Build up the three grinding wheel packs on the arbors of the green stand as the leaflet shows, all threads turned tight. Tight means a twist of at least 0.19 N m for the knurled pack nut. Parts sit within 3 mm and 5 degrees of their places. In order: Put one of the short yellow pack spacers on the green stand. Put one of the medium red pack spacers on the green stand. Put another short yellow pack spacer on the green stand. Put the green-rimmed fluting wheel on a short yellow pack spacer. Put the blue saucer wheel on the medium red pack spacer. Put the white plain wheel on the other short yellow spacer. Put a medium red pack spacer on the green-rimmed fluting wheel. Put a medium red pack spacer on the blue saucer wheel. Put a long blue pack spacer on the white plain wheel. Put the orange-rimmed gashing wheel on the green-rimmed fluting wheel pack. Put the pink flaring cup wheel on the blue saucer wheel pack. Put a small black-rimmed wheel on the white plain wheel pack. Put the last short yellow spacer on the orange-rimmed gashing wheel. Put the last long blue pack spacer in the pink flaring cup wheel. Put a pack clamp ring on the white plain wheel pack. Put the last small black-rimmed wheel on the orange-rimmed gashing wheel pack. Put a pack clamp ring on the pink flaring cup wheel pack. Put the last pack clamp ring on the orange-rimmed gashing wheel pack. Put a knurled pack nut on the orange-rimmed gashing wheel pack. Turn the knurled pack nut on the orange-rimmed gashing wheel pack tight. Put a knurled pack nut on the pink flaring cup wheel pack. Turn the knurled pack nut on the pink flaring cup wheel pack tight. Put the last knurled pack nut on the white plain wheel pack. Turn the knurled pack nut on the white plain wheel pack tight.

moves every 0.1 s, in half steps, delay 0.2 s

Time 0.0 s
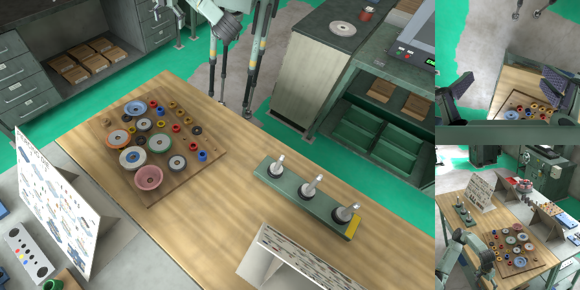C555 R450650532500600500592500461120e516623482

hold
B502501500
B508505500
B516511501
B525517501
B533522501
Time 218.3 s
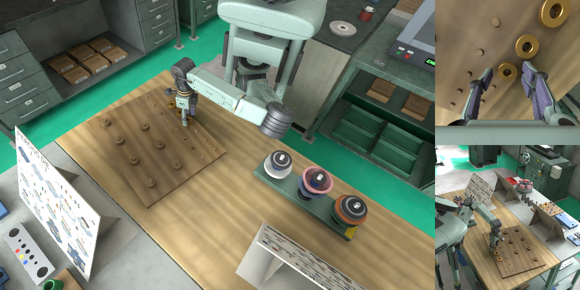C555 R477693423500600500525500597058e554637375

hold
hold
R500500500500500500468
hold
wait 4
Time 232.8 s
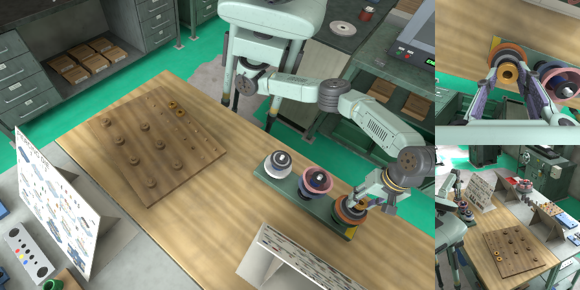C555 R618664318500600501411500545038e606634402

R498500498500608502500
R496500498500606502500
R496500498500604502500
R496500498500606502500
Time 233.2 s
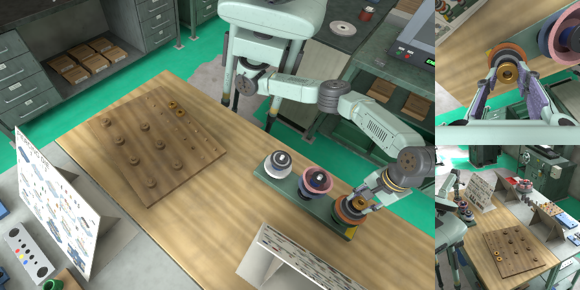C555 R618664318501600500470500595038e607635401

R496500500500604502500
R496500500500606502500
R498500500502606502500
R498500500502604502500
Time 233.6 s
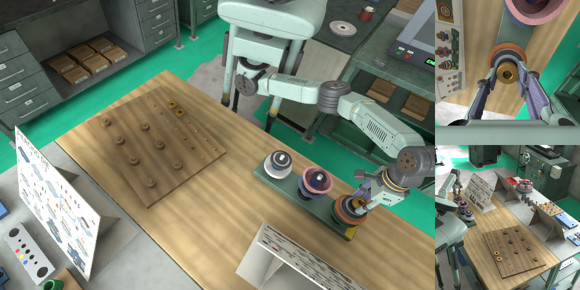C555 R618664318501600500555500584038e607636401

R498500500500604500500
R498500500500572500500
hold
R498500502500506500500
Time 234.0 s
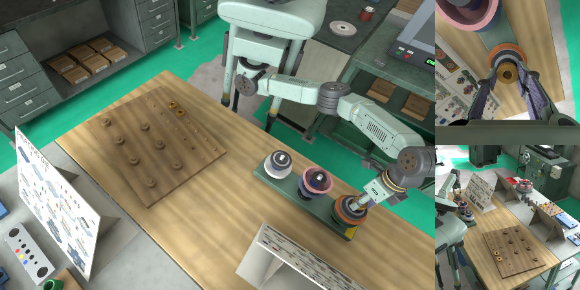C555 R618664318500600500594500533038e607637401

hold
hold
R500500500
hold
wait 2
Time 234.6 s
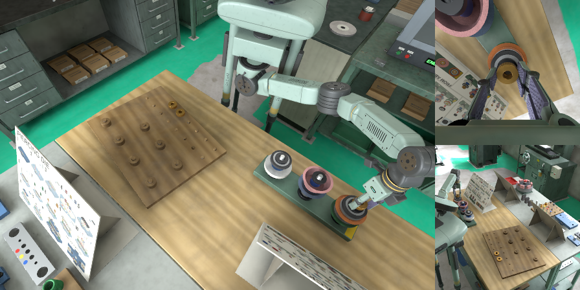C555 R618664318500600500596500527038e607637401

R500500500500500500510
hold
hold
R500500500
hold
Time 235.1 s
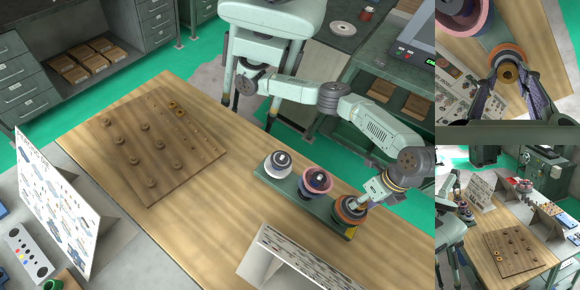C555 R618664318500600500596500527042e607637401

R500500502500472500500
R500500502500428500500
R500500500500404500500
R498500500500396502500
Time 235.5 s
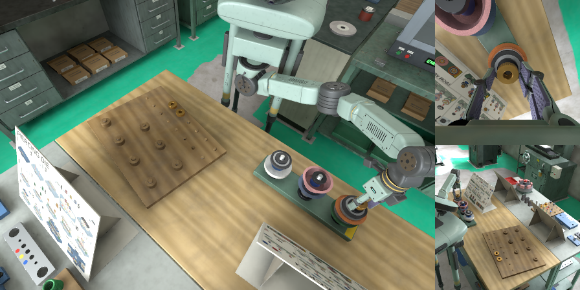C555 R618664318500600500594500535049e607637401

R498500500500396502500
R500500500500394500500
R500500500500394500500
R500500500500396500500
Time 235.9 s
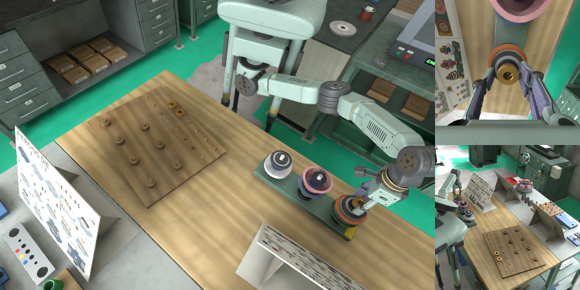C555 R617664318500600500535500594049e607636401

R502500500500396500500
R500498500500394500500
R500500500500392500500
R500500500500394500500
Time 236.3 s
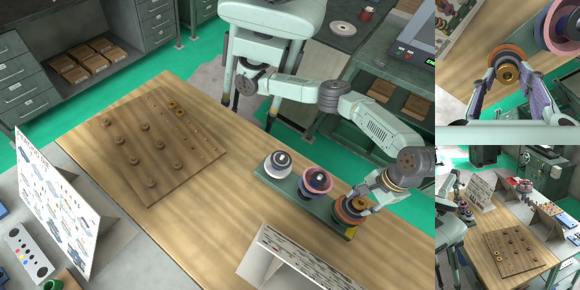C555 R618664318500600500458500591049e607635402

R500500500500396500500
R500500500500398500500
R500500500500398500500
R500500500500394500500
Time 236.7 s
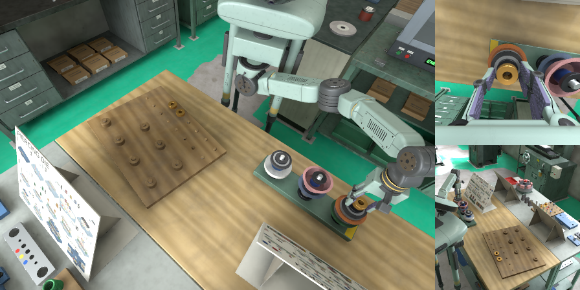C555 R617664318500600500409500542049e606634402

R500500500500396500500
R500500500500396500500
R500500500500394500500
R500500500500396500500
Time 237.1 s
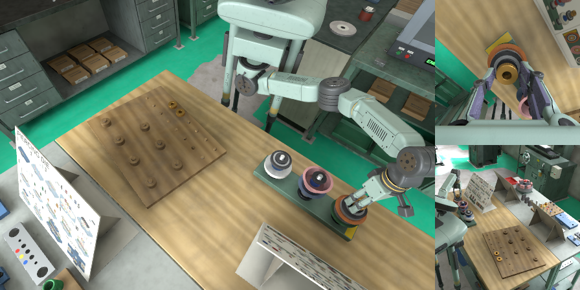C555 R617664318500600500410500457049e606633402

R500500500500394500500
R500500500500394500500
R500500500500394500500
R500500500500394500500
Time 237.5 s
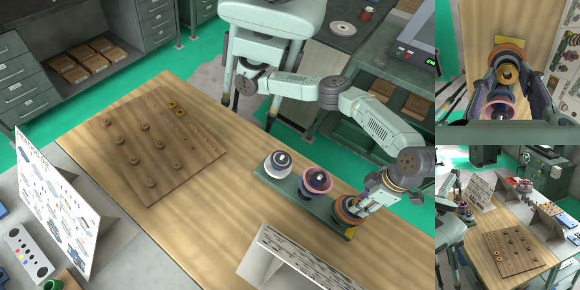C555 R618664318500600500458500409049e606632402

R500500500500394500500
R500500500500394500500
R500500500500394500500
R500500500500394500479
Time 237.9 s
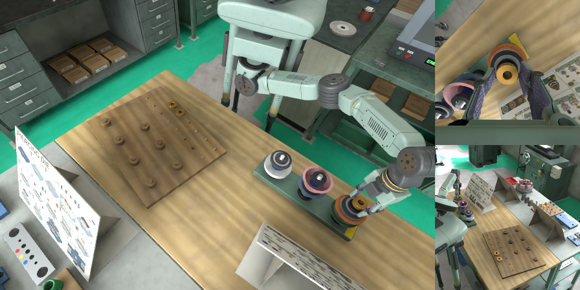C555 R617664318500600500534500406049e605631403

R500500500500416500500
R500498500500448500500
hold
R500500500500502500500
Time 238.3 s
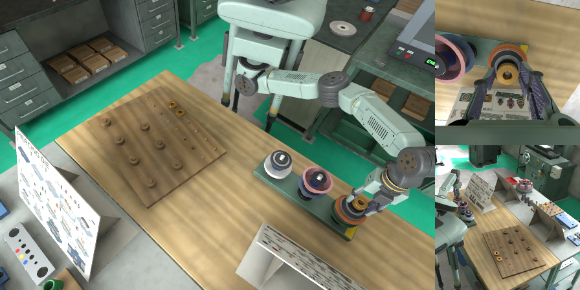C555 R618664318500600500588500452045e605629403

R500500500500536500500
R500500500500574500500
R500500500500600500500
R500500500500606500500
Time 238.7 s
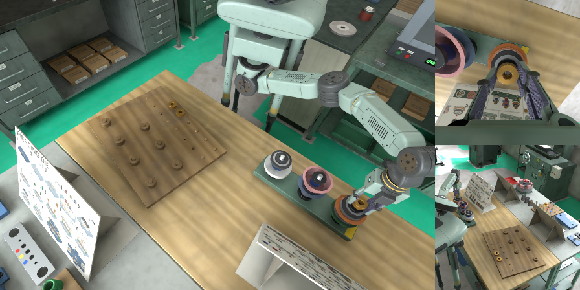C555 R618664318500600500587500451039e605629403

R500500500500604500500
R500500498500604500500
R500500498500606502500
R500500498500606502500
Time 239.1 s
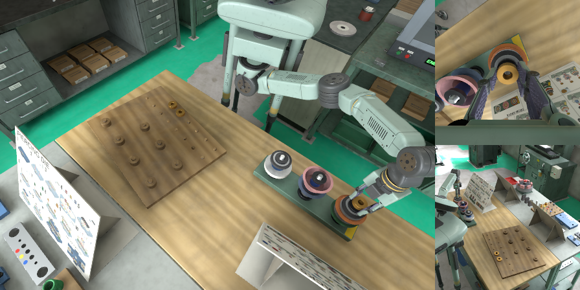C555 R617664318500600500520500402038e605631403

R500500498500608500500
R500500498500608500500
R500500498500606500500
R500500498500606500500
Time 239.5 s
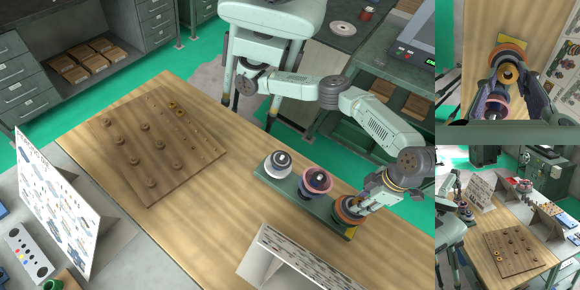C555 R618664318500600500444500417038e606632402

R500500498500604500500
R498500498498604500500
R498500498500608500500
R498500498500606500500
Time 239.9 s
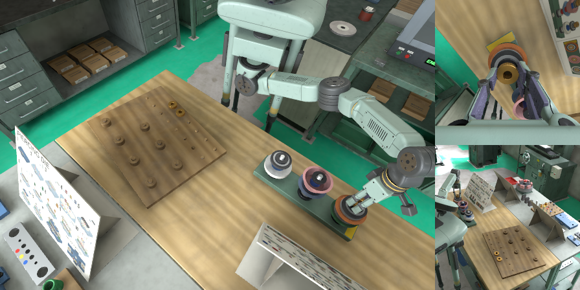C555 R618664318500600501404500471038e606633402

R498500498500604502500
R498500498500606502500
R498500498500606502500
R498500498500608502500
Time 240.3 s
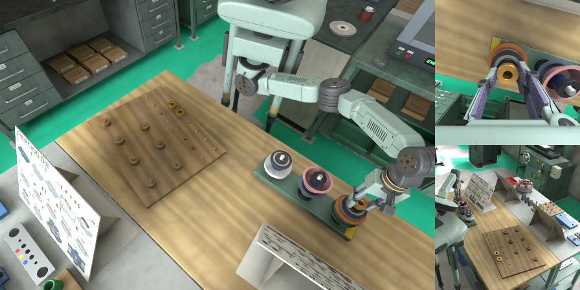C555 R618664318500600501413500549038e606634402

R498500498500606502500
R498500500500606502500
R498500500500606502500
R498500500500604502500
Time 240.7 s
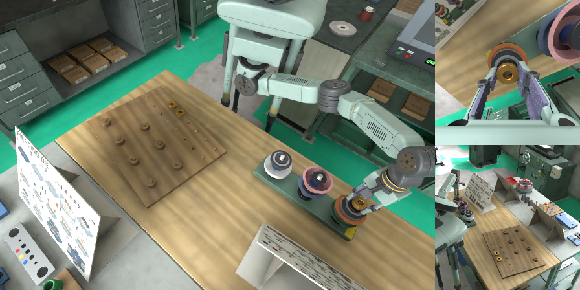C555 R618664318501600500474500597038e607635402

R498500500500608500500
R498500500500606500500
R498500500500606500500
R498500500500604500500
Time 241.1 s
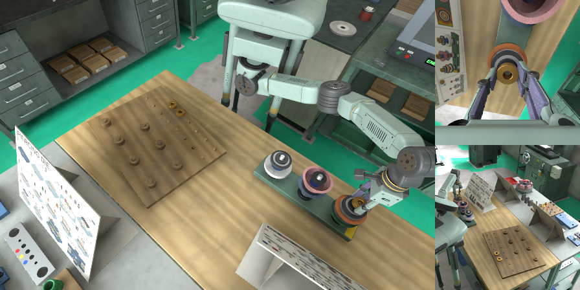C555 R618664318500600500551500586038e607636401

R498500500500580500500
R500500500500538500500
hold
hold
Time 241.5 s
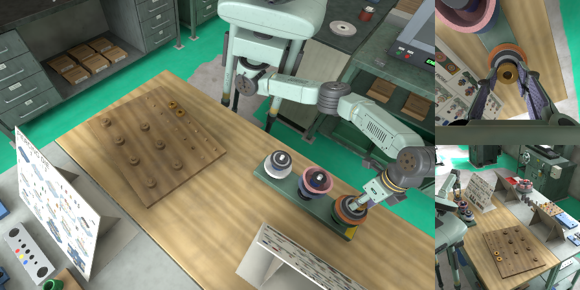C555 R618664318500600500596500529038e607637401

R500500500500500500510
hold
hold
hold
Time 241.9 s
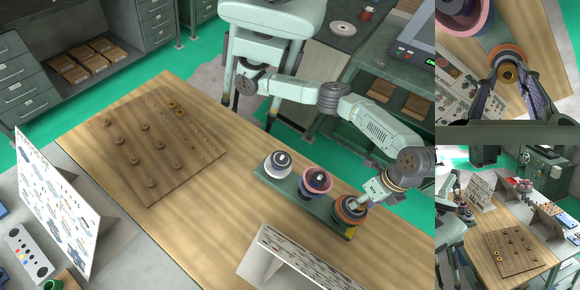C555 R618664318500600500596500528039e607637401

R500500500500490500500
R500500500500450500500
R500500500500412500500
R500500500500398500500
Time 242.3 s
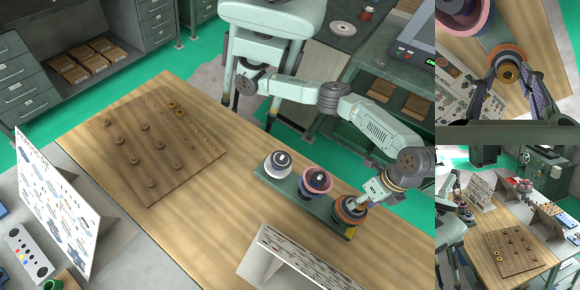C555 R618664318500600500594500535048e607637401

R500500500500398500500
R500500500500394500500
R500500500500394500500
R500500500500394500500
